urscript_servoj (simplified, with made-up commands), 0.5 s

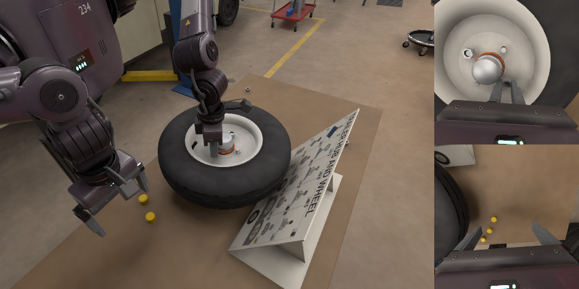R joints 133 66 -133 136 -76 10 -11, 338 -261 221, -1 1 -100, -25 -97 -1, 110. L joints 117 3 -130 99 -48 21 26, 444 2 162, 0 0 -100, 36 -93 0, 18. Torso joints 785. Base. Camera 624 -442 664, -25 66 -71, 95 32 -4
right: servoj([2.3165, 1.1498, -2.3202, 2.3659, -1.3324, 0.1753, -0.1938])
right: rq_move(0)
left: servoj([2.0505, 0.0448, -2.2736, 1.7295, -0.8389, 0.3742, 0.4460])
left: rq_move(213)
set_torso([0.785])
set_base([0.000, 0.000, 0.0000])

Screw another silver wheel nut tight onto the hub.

left: servoj([2.0515, 0.0397, -2.2789, 1.7274, -0.8327, 0.3757, -0.7016])
left: rq_move(235)
set_base([0.000, 0.000, 0.0003])
